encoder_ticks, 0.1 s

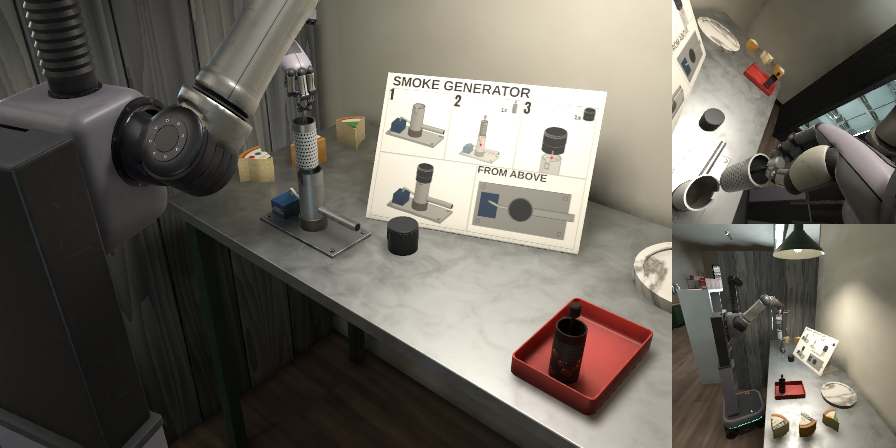R joints 138 18 45 93 134 107 -6, 423 -122 1136, -1 0 -100, -60 -80 1, 9, tips 13 28 104, 20 50 106, 5 48 106, -9 36 47. Torso joints 833. Base. Camera -528 -696 1563, 75 41 -52, 45 -89 -5
3615,2257,2561,3106,3568,3268,1983,9,13,28,104,20,50,106,5,48,106,-9,36,47,833,0,0,2048

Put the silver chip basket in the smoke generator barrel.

3583,2187,2540,3015,3562,3270,1919,0,13,38,101,19,44,104,5,42,103,-9,36,47,832,0,0,2048
